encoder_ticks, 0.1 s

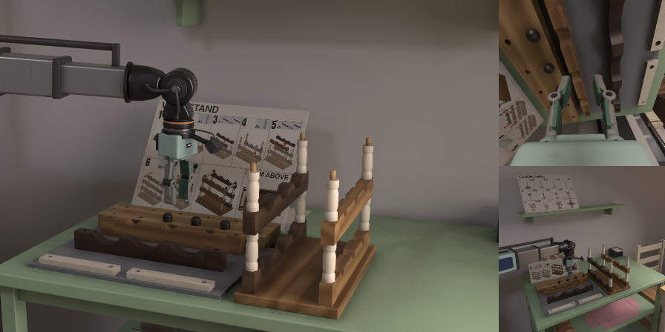R joints -17 87 112 111 1 -88 28, 696 196 928, -3 0 -100, -19 -98 0, 36. Torso joints 707. Camera 1332 -1122 1336, -33 92 -23, 94 34 1
1859,3033,112,111,2056,1046,2364,36,707

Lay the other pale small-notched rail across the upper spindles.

1831,3001,102,101,2049,1091,2299,36,707
